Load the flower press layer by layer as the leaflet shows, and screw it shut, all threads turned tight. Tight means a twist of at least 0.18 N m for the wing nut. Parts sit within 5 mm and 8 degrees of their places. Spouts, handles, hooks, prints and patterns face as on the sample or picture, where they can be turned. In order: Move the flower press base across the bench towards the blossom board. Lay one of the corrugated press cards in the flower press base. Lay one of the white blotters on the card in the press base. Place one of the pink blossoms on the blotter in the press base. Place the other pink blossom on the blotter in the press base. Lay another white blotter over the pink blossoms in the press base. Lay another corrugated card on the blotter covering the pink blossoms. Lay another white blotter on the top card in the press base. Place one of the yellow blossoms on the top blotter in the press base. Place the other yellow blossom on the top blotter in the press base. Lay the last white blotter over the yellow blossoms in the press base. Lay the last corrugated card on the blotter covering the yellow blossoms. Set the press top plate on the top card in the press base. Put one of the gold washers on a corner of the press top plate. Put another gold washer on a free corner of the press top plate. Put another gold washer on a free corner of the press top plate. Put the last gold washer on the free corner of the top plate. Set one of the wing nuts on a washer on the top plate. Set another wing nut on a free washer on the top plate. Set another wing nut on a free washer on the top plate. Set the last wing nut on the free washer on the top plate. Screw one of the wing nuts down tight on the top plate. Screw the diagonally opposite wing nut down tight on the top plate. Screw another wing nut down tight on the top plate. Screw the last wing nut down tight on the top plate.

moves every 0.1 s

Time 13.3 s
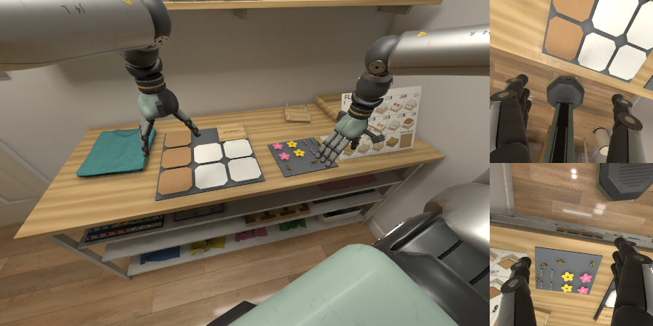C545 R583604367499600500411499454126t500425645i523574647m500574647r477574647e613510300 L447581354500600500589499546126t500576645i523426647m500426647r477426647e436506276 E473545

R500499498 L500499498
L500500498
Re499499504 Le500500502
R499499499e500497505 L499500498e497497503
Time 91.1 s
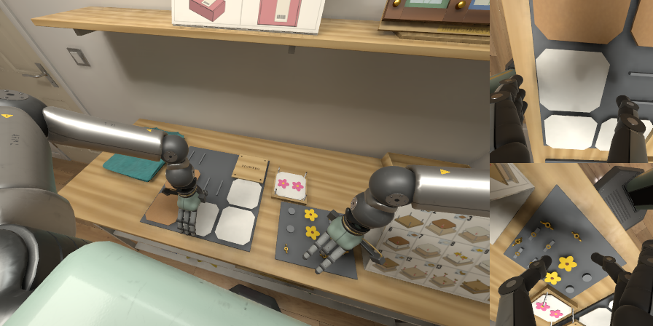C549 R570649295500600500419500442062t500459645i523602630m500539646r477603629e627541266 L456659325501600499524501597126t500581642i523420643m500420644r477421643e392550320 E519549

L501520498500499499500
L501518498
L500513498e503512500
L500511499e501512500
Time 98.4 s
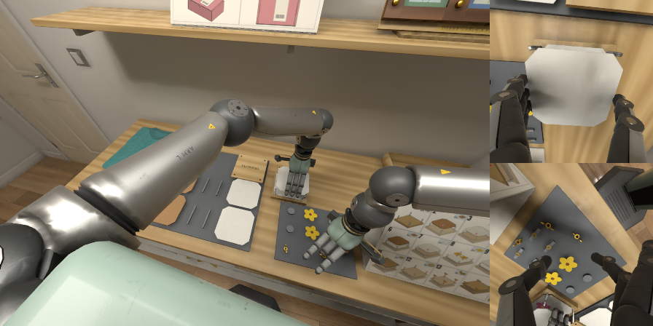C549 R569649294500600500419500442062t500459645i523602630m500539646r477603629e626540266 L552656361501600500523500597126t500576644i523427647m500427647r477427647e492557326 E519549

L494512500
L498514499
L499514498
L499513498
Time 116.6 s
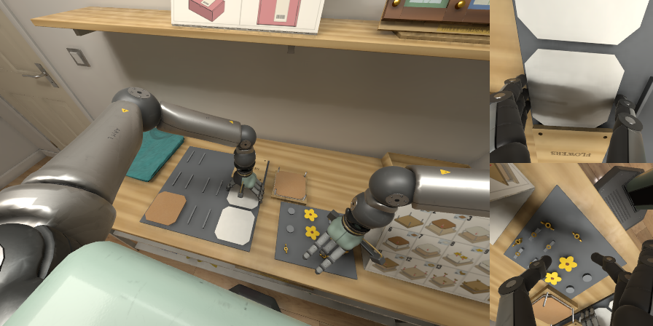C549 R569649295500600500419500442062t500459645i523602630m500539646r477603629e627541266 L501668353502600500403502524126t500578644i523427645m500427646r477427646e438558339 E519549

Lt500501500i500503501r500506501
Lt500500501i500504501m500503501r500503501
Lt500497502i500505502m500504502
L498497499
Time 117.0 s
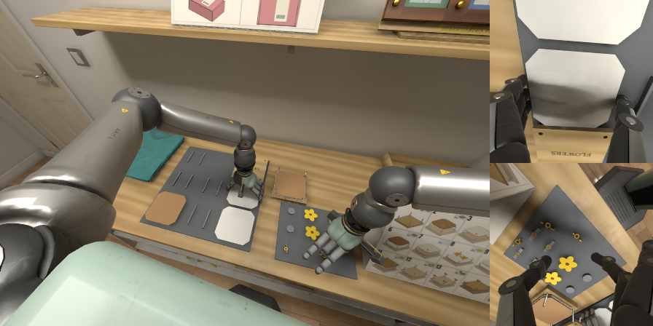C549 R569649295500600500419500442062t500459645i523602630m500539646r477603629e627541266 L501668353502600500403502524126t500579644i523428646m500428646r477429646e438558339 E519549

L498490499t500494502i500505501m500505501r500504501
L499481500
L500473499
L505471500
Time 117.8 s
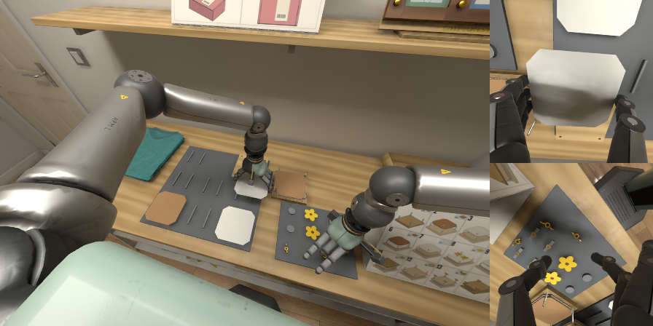C549 R570648294500600500419500442062t500459645i523602630m500539646r477603629e627540266 L510652355502600500403502524126t500578643i523430646m500430646r477430646e447549339 E519549

L550499511
L548499510
L547499510
L547500510
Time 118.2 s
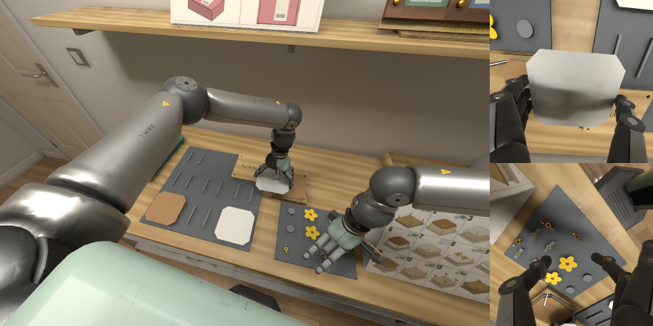C549 R569648294500600500419500442062t500459645i523602630m500539646r477603629e627540266 L535653361501600500403501523126t500578643i523430646m500430646r477430646e470551336 E519549

L544503510
L537504508
L524503506501499499500
L513501504
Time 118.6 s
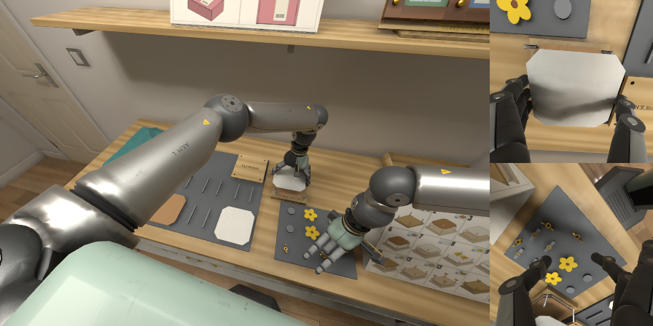C549 R569648294500600500419500442062t500459645i523602630m500539646r477603629e626540266 L550654364501600500403501524126t500578643i523430646m500430646r477430646e490556327 E519549

hold
L499499500
hold
hold
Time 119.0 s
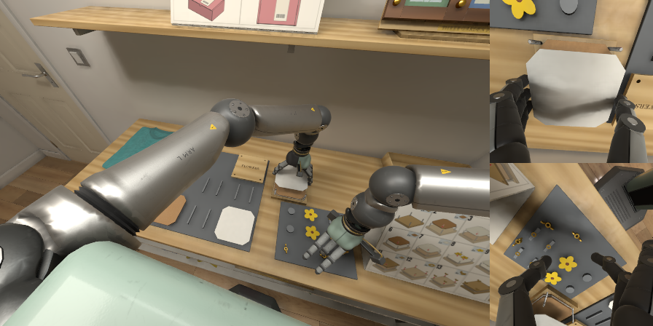C549 R569648294500600500419500442062t500459645i523602630m500539646r477603629e626540266 L553655365502600500403502523126t500578643i523430646m500430646r477430646e493557325 E519549

hold
hold
hold
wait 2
L497499498
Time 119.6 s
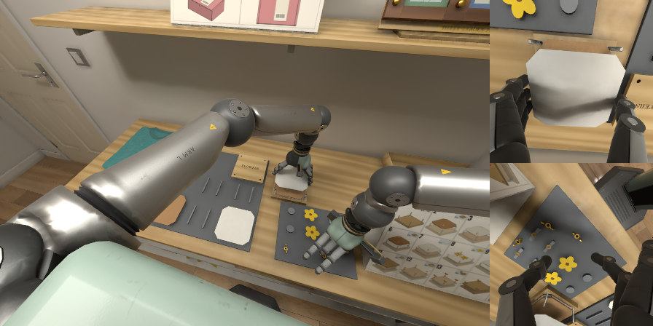C549 R569648294500600500419500442062t500459645i523602630m500539646r477603629e626540266 L553655365502600501403502523126t500578643i523430646m500430646r477430646e493557325 E519549

hold
hold
hold
L498500493
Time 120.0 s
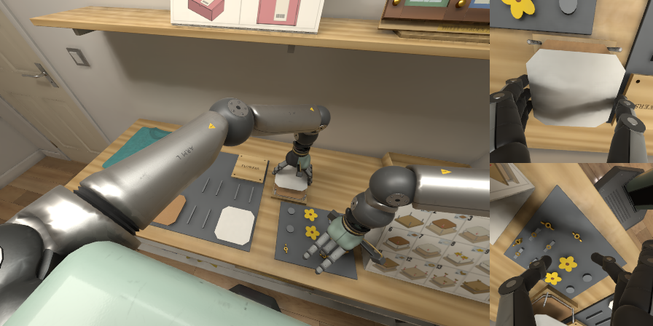C549 R569648294500600500419500442062t500459645i523602630m500539646r477603629e626540266 L552655365502600501403502523126t500578643i523430646m500430646r477430646e492557326 E519549

L498502489501500501500
L498506491
L498511494
L498513497500501500500
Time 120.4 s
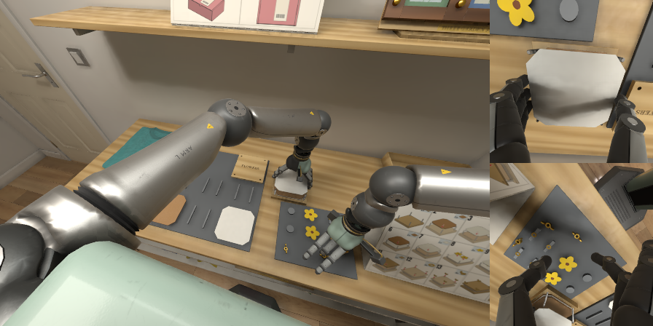C549 R569648294500600500419500442062t500459645i523602630m500539646r477603629e626540266 L552658362501600501403501523126t500578643i523430646m500430646r477430646e491558326 E519549

L498514498
L499513499
L499510499
L499506499
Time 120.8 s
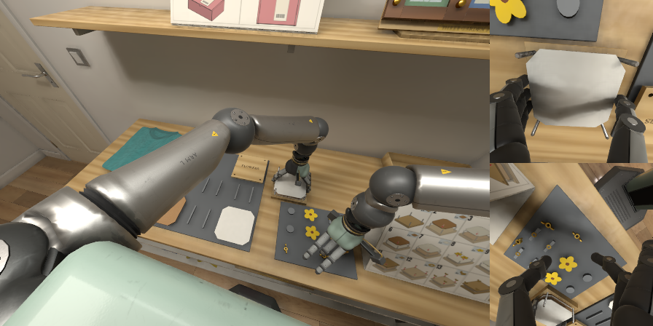C549 R569648294500600500419500442062t500459645i523602630m500539646r477603629e626540266 L552664362501600501403500524126t500578643i523430646m500430646r477430646e493562325 E519549

L498501499
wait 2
Lt500495502i500502500m500501500r500501500
Lt500498501i500501500
Lt500501500i500499500m500500501r500499500
Lm500499500
Lt500501499r500499500
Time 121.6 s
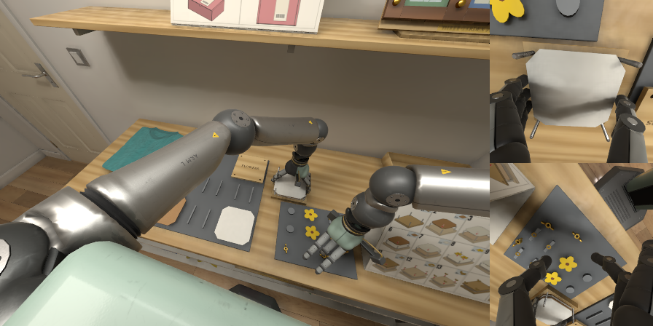C549 R569648294500600500419500442062t500459645i523602630m500539646r477603629e626540266 L552664362501600501403500524126t500580643i523429645m500429646r477429646e493563325 E519549

L498498499t500501499i500499500m500499500r500499500
L498491499t500503498i500497500m500497500r500497500
L498481499t500505497i500492499m500492498r500492498
L497473498t500503498i500493498
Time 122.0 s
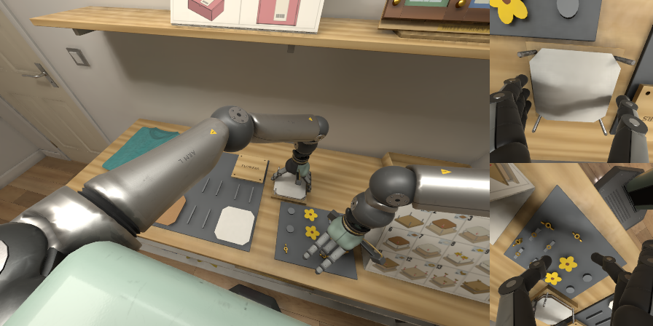C549 R569648294500600500419500442062t500459645i523602630m500539646r477603629e626540266 L552660362501600502403500524126t500582641i523424645m500425645r477425645e492560326 E519549

L493471494t500501500r500496498e490478509
L479481485t500498501m500498499
L466491476
L457497471
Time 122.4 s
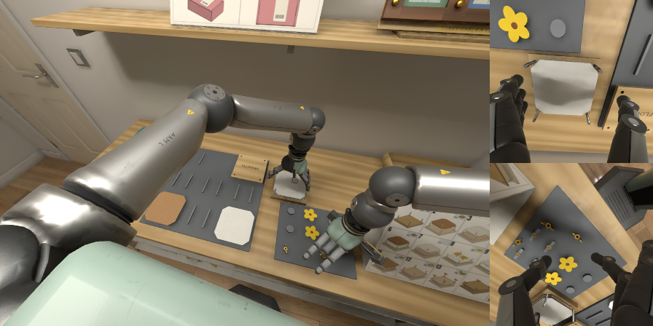C549 R569649294500600500419500442062t500459645i523602630m500539646r477603629e626541266 L544652356501600502403501523126t500582641i523421644m500420644r477421644e478552333 E519549

L455500468
L456502466499501500500
Re499501501 L455502465e457499508
R499500504500502500500 L456502467e460498505
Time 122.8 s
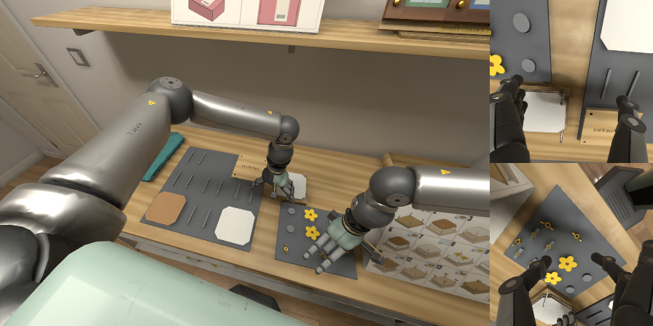C549 R569649294500600500419500442062t500459645i523602630m500539646r477603629e627541266 L528653344502600502403501524126t500581641i523420643m500420644r477421643e457552338 E519549

R498501510500505500500 L455502467e459500504
R497502518500509500500 L455502467499501500500e460503501
R496503525500512500500 L455502468e462501499
R496505530500514500500 L456503468
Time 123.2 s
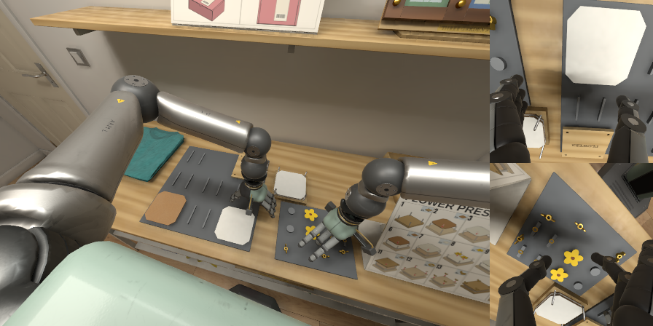C549 R569649301500600500413500450062t500459645i523602630m500539646r477603629e624541270 L509653330502600501403502525126t500581641i523420643m500420644r477421643e439552339 E519549

R496506533500515500500 L461503470
R496506534500516500500 L469503476
R496506534501516500500 L479503484
R496508530501515501500 L489502492
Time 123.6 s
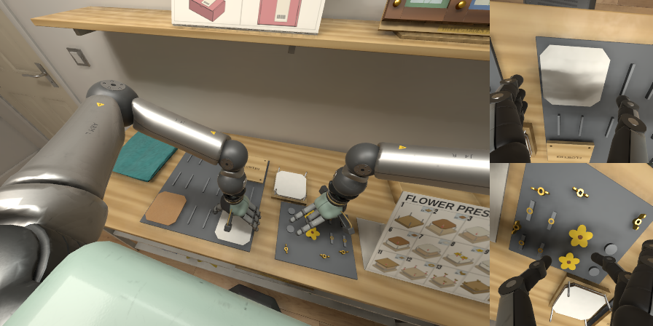C549 R567652315500600499404500472062t500459645i523602630m500539646r477603629e618545277 L494655318502600501403502524126t500581641i523420643m500420644r477421643e428554337 E519549

R497509527501514500500e484507515 L497500497
R498507520500510500500
R498504513500506500500
R499502505501503500500
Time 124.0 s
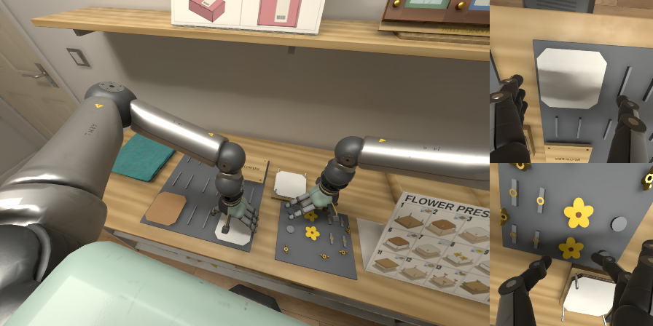C549 R566657327499600499400499491062t500459645i523602630m500539646r477603629e612548282 L492656317502600500403502524126t500581641i523420643m500420644r477421643e428554337 E519549

R500500500501501500500
hold
R500499499
hold
hold
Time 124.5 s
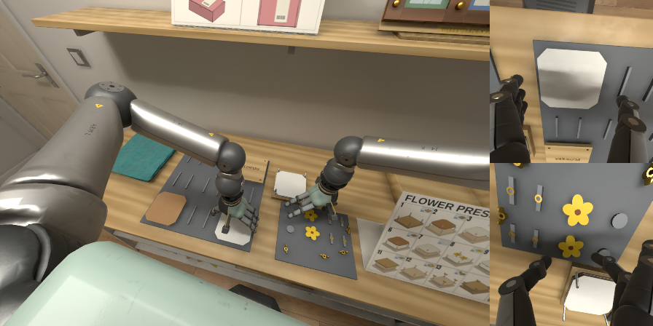C549 R566657327499600500400499492062t500459645i523602630m500539646r477603629e612548282 L492656317502600500403502525126t500581641i523420643m500420644r477421643e428554337 E519549

hold
R499499499 L501500499
hold
L501499499
hold
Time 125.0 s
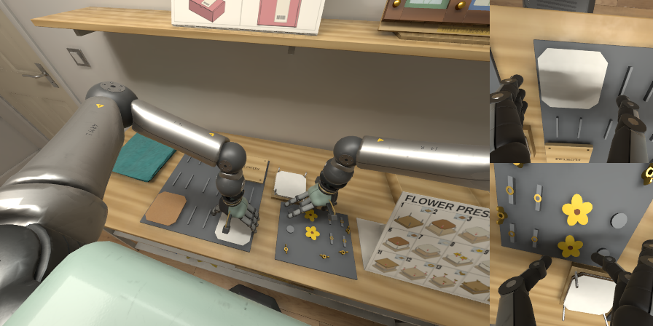C549 R566657327499600500400499492062t500459645i523602630m500539646r477603629e612548282 L492656317502600500403502525126t500581641i523420643m500420644r477421643e428554337 E519549

hold
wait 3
R500507499500501500500
R500515500500502500500
R500518500
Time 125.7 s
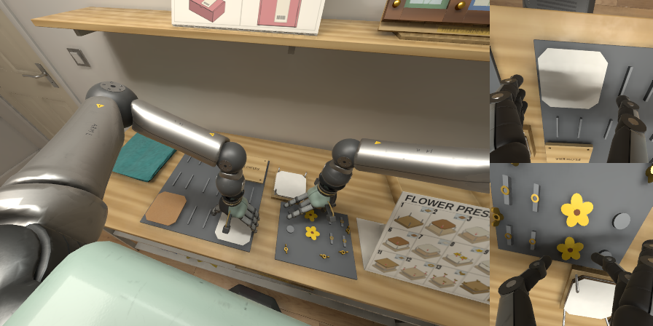C549 R566659327499600500400499493062t500459645i523602630m500539646r477603629e612551283 L492656317502600500403502525126t500581641i523420643m500420644r477421643e428554337 E519549

R500517499
R500515499
R500511499
R500506499
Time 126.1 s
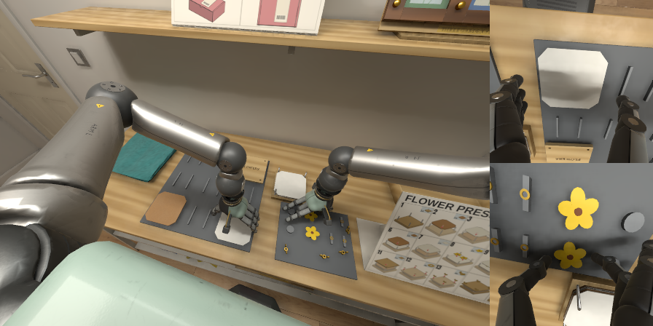C549 R566667327499600500400499493062t500459645i523602630m500539646r477603629e611555283 L492656317502600500403502525126t500581641i523420643m500420644r477421643e428554337 E519549

R500501499
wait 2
Rt500502500m500498500
Rt500505500m500495500
hold
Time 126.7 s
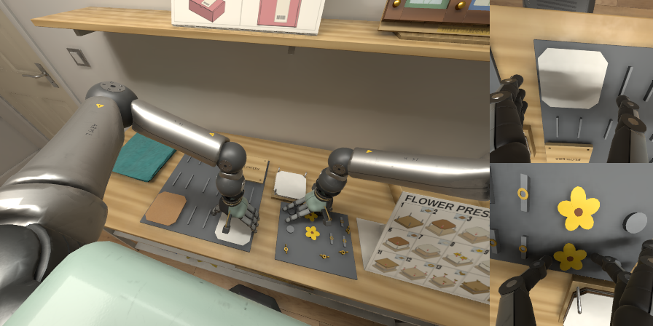C549 R566668327499600500400499493061t500460645i523602630m500538646r477603629e611556283 L492656317502600500403502525126t500581641i523420643m500420644r477421643e428554337 E519549

Rt500505500m500495500
Rt500505500m500495500
Rt500505500m500495500
Rt500505500m500495500
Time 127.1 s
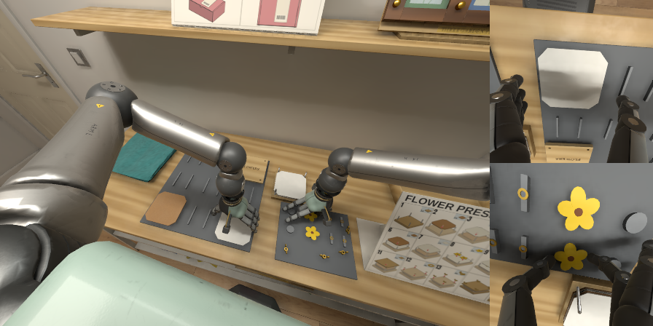C549 R566668327499600500400499493049t500465645i523602630m500532647r477603629e611556283 L492656317502600500403502525126t500581641i523420643m500420644r477421643e428554337 E519549

Rt500501500m500499500
R500498499t500502499i500498502m500497499r500497502
R500492499i500496503r500495504
R500483499m500496499r500495504
R500476499i500497502
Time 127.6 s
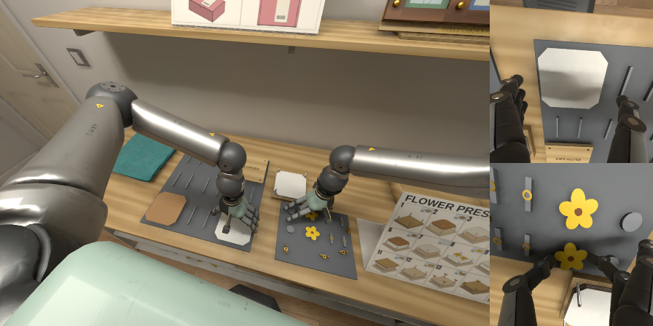C549 R566664327499600500400499493047t500466645i523598633m500531646r477599632e611554283 L492656317502600500403502525126t500581641i523420643m500420644r477421643e428554337 E519549

R499472500i500497502r500497503e500483499
R494472509e492481505
R487475520e483487512
R480485532i500499501r500499500e471495520
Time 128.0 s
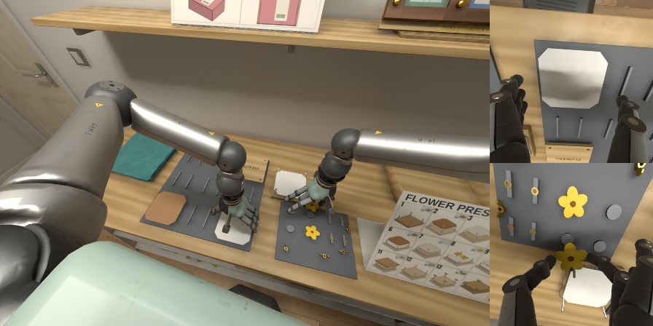C549 R563652332499600500400499493047t500466644i523596634m500531646r477596635e609546285 L492655317502600501403502525126t500581641i523420643m500420644r477421643e428554337 E519549

R474496540r500501499
R472500543500501500500r500500499
R473499543r500499501
R474501540 L500499499
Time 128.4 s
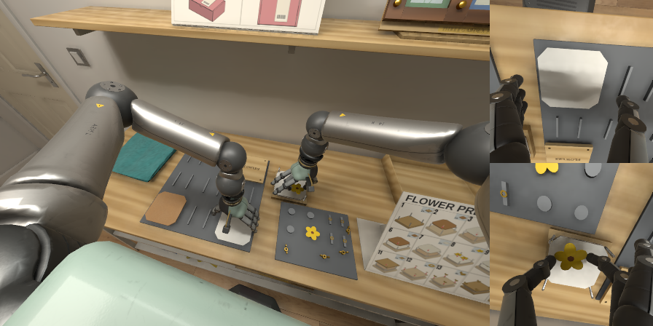C549 R553652348499600499400499494047t500466644i523595635m500531646r477596635e590548295 L492656317502600500403502525126t500581641i523420643m500420644r477421643e428554337 E519549

R477504536
R483504528
R489503518
R496501508
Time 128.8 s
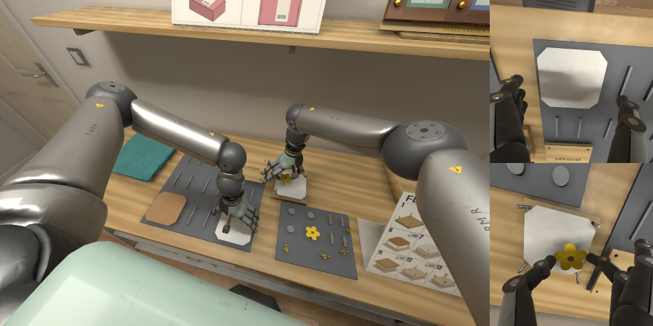C549 R544653363499600499400499494047t500466644i523595635m500531646r477595636e572553300 L492656317502600500403502525126t500581641i523420643m500420644r477421643e428554337 E519549

hold
hold
hold
hold
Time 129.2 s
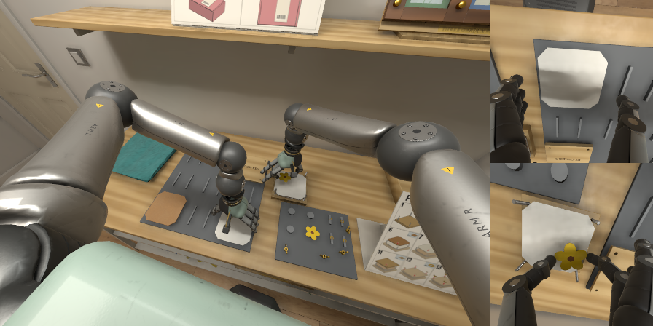C549 R543654364499600500400499494047t500466644i523595635m500531646r477595636e571553300 L492656317502600500403502525126t500581641i523420643m500420644r477421643e428554337 E519549

hold
R501499498
hold
R501499497
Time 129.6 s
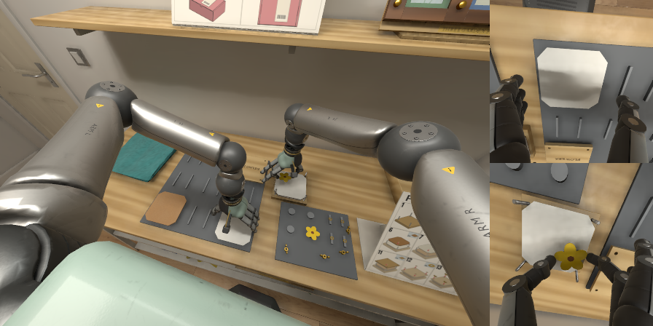C549 R544654364499600500400499494047t500466644i523595635m500531646r477595636e571553300 L492656317502600500403502525126t500581641i523420643m500420644r477421643e428554337 E519549

hold
hold
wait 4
R501504498498500500500
R502509498497501499500
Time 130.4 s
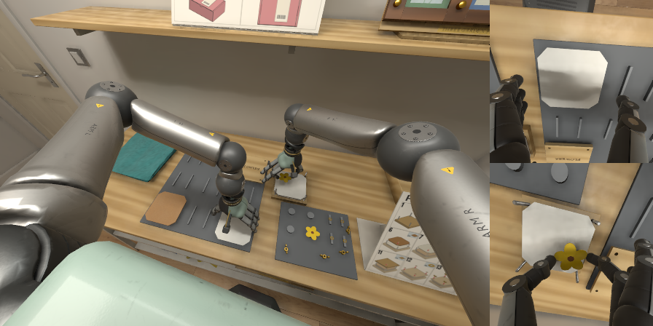C549 R544654364499600499400499494047t500466644i523595635m500531646r477595636e570554300 L492656317502600500403502525126t500581641i523420643m500420644r477421643e428554337 E519549

R501511498
R500511498
R501512498
R501510498
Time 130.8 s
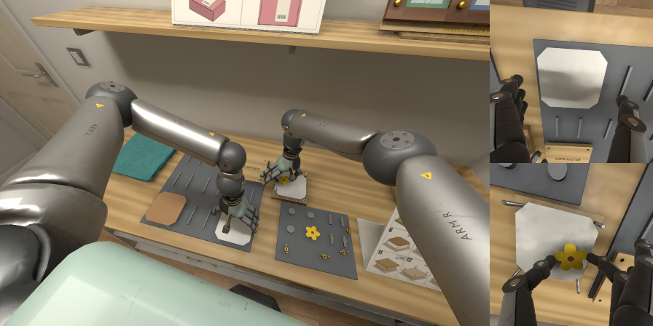C549 R544659364500600497400500495047t500466644i523595635m500531646r477595636e567558300 L492656317502600500403502525126t500581641i523420643m500420644r477421643e428554337 E519549

R501505498
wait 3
Rt500501500m500498500
Rt500499500m500499500
Rm500501500
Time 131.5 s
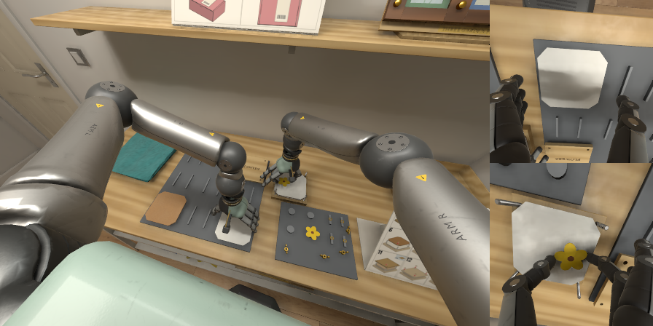C549 R544661364500600497400500495048t500466645i523595635m500531646r477595636e566559300 L492656317502600500403502525126t500581641i523420643m500420644r477421643e428554337 E519549

Rt500499500m500501500
Rt500499500m500502500
Rt500498500
Rt500495500m500504500
Rt500496500i500504497m500505500r500504497
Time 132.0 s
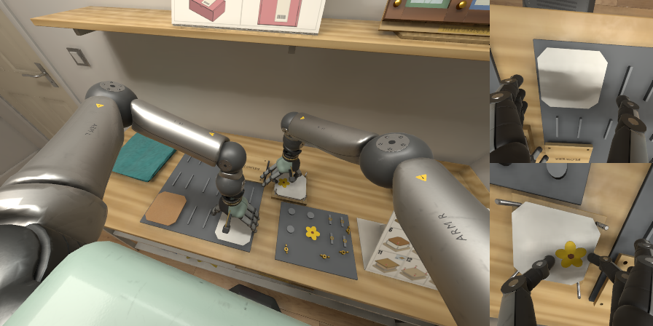C549 R544661364500600497400500495051t500464645i523595635m500533646r477595636e566559300 L492656317502600500403502525126t500581641i523420643m500420644r477421643e428554337 E519549

Ri500505496r500506495
Ri500505496r500506495
Ri500504497
hold
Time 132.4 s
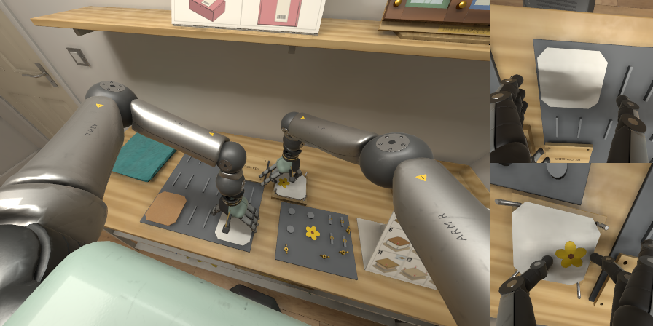C549 R544661364500600497400500495058t500461644i523602630m500538646r477602630e566559300 L492656317502600500403502525126t500581641i523420643m500420644r477421643e428554337 E519549

Ri500501499r500501499
Rr500501499
Ri500501499
Ri500503497
hold
R501498498t500498500m500502500
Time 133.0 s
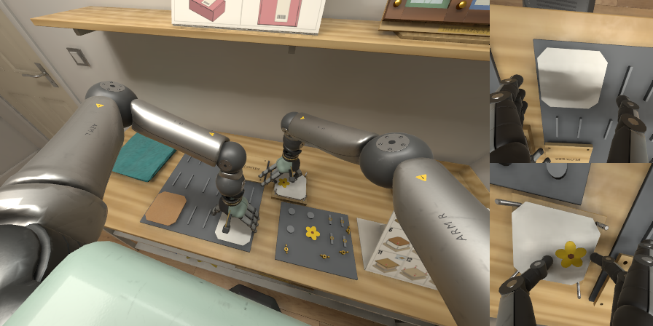C549 R544661364500600497400500495059t500461644i523601631m500538646r477603629e566559300 L492656317502600500403502525126t500581641i523420643m500420644r477421643e428554337 E519549

R501492498
R501485498
R502478494500498500500
R505476487500496500500
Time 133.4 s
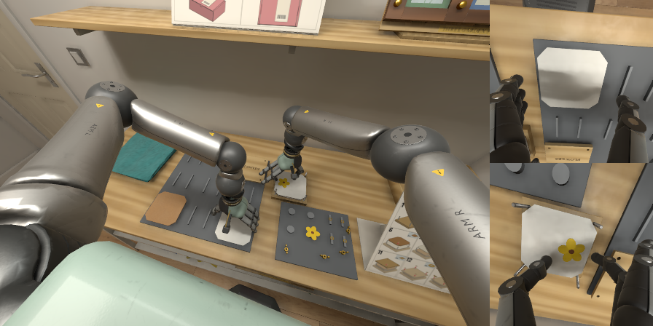C549 R544654362500600497400500492062t500460644i523600631m500539646r477603629e569555300 L492656317502600500403502525126t500581641i523420643m500420644r477421643e428554337 E519549

R511485473501491500500e538479493
R515496460501487501500
R517501453500485501500
R517502451500484501500
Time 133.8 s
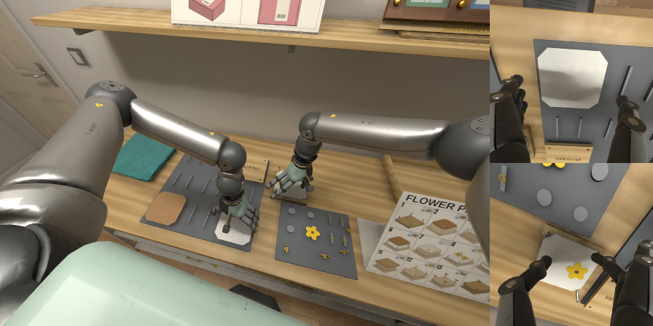C549 R550652346500600499404500473062t500460644i523600631m500539646r477603629e589547295 L492655317502600500403502525126t500581641i523420643m500420644r477421643e428554337 E519549

R516503452500484501500
R516503453500484500500
R516503453500484500500e531492481
R516503454500484501500
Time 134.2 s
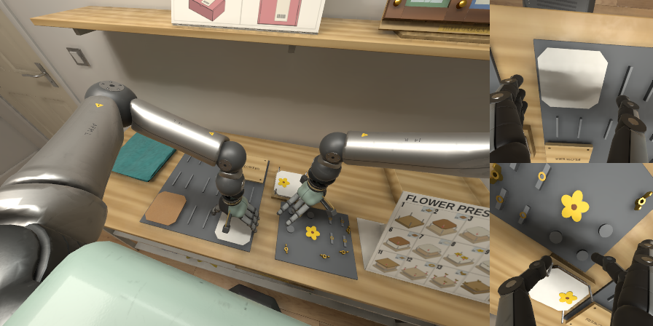C549 R557654328500600500412500453062t500460644i523600631m500539646r477603629e605544287 L492655317502600500403502525126t500581641i523420643m500420644r477421643e428554337 E519549

R515503457500485501500
R514505460499487500500
R510504471499490500500
R507503481500493500500
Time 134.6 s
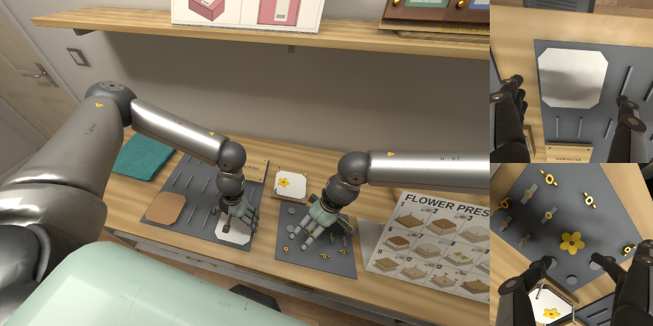C549 R563656311499600500423499436062t500460644i523600631m500539646r477603629e615543279 L492655317502600500403502525126t500581641i523420643m500420644r477421643e428554337 E519549

R503501490
hold
hold
hold
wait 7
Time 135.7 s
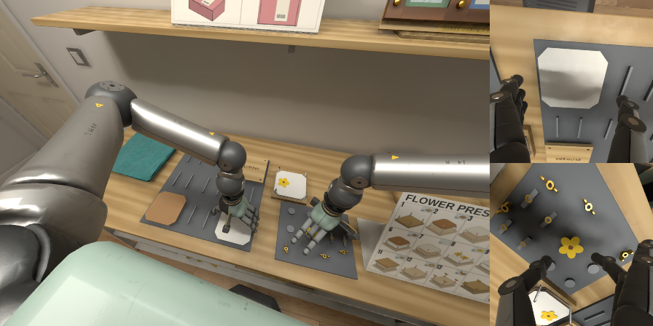C549 R563656310499600500424499435062t500460644i523600631m500539646r477603629e617543278 L492655317502600500403502525126t500581641i523420643m500420644r477421643e428554337 E519549

R499507500
R499515500500501500500
R499519500
R500518499
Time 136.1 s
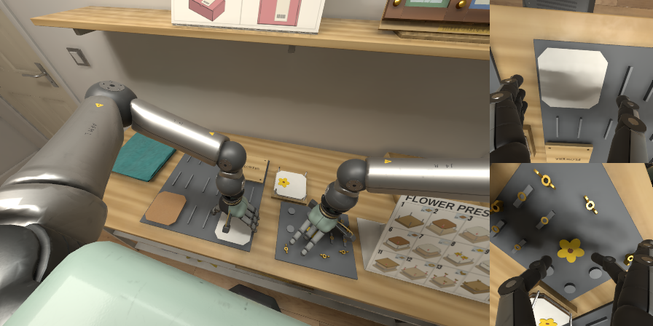C549 R563662310499600500424499436062t500460644i523600631m500539646r477603629e616547279 L492655317502600500403502525126t500581641i523420643m500420644r477421643e428554337 E519549

R500515499e496509504
R499511499e497506503
R499506499e498504502
R500502499
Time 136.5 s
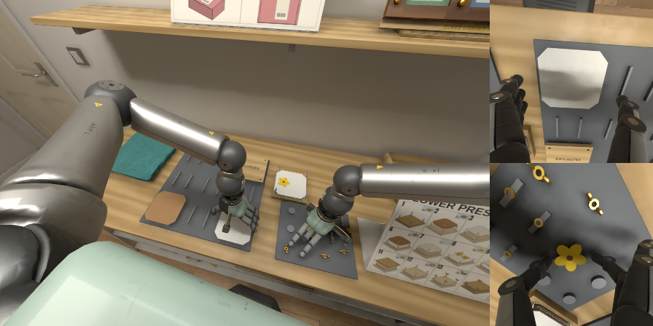C549 R563666310499600500424499436062t500460644i523600631m500539646r477603629e615549280 L492655317502600500403502525126t500581641i523420643m500420644r477421643e428553337 E519549

hold
hold
Rt500502500i500502498m500498500
Rt500505500m500495500
hold
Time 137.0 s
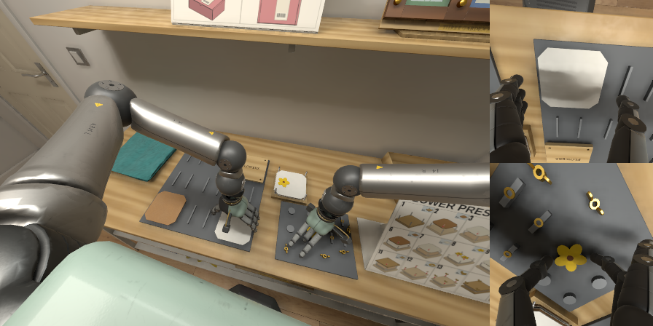C549 R563667310499600500424499436057t500462645i523600632m500536646r477603629e615550280 L492655317502600500403502525126t500581641i523420643m500420644r477421643e428553337 E519549

Rt500505500m500495500
Rt500505500m500495500
Rm500495500
Rt500504500m500495500
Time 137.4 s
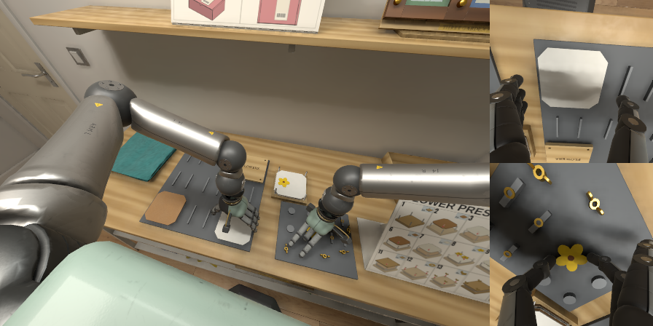C549 R563667310499600500424499436048t500466645i523600632m500532647r477603629e615550280 L492655317502600500403502525126t500581641i523420643m500420644r477421643e428553337 E519549

Rt500501500m500499500
R500498499t500502500i500501499m500497500r500498502
R500492499r500496503
R500485499i500499500m500496499
R500477499r500497502
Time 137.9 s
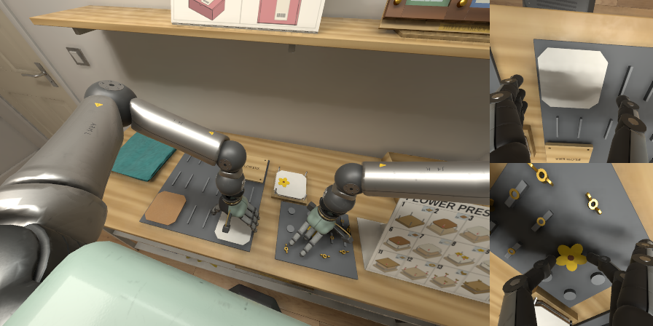C549 R563664310499600500424499436047t500466645i523598634m500531647r477599632e615548279 L492655317502600500403502525126t500581641i523420643m500420644r477421643e428553337 E519549

R500472500t500503500r500497503
R499473508i500503498
R498476519
R497484533m500497500r500501499e484490512
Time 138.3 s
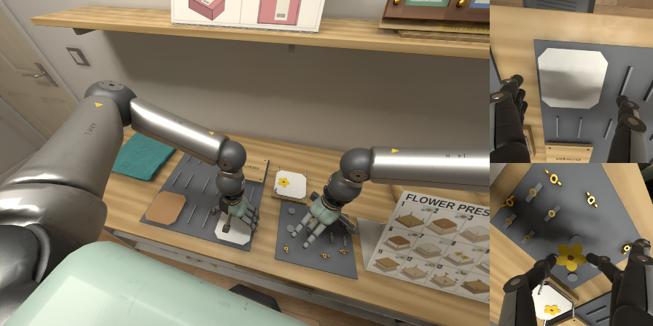C549 R563652315499600500424499436047t500467645i523596635m500531646r477597634e615541279 L492655317502600500403502525126t500581641i523420643m500420644r477421643e428553337 E519549

R496495543499501500500e478496518
R496499549
R496500548
R496499548
